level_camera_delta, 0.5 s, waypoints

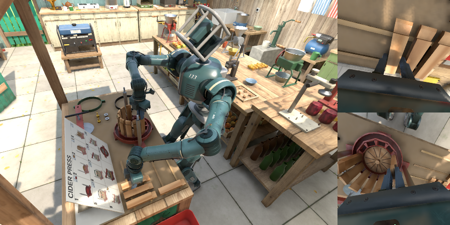R -128 657 749, 1 100 1, 82 -1 -57, 9. L -140 814 433, -16 99 -7, 42 1 -91, 35. Base. Camera 846, 3 64 77, 100 -5 0

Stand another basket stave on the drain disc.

R500500500499501499491 L500500500500500500485 B500500500
